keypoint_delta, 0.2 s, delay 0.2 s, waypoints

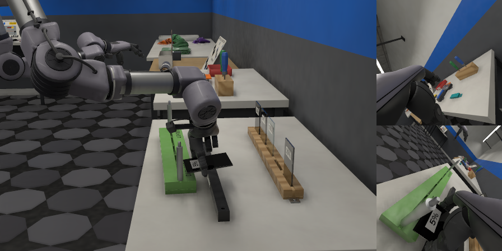R 29 413 1047, 15 99 2, -13 0 99, 72, tips 15 5 125, 25 97 127, 5 88 125, -12 42 56, -27 39 52. L -242 245 1790, 33 80 51, -62 59 -52, 96, tips 15 12 123, 26 -105 124, 5 -106 125, -16 -106 122, -40 -102 103. Base. Camera 472, 0 28 96, 100 2 0

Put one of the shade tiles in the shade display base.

R521477548432500506439501473t500513500i500494501m500492500r500500500l500501499 L500500500 B500500500
